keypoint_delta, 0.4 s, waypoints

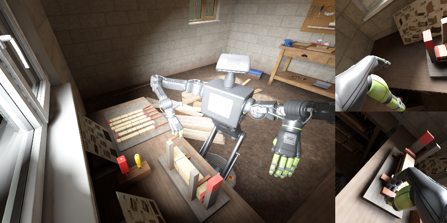R 44 723 725, 1 100 1, 53 0 -85, 11, tips 15 33 124, 24 59 125, 6 60 125, -10 42 56, -22 42 51. L 405 535 378, 1 100 0, 48 0 88, 96, tips 15 12 123, 21 -106 124, 4 -106 125, -13 -107 122, -28 -104 102. Base. Camera 896, -2 59 81, 100 3 0

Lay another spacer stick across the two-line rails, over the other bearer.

R560500423506501489494501508t502515495i499491497m499494498r499500501l501499501 L501500499499500501499500501 B500500500
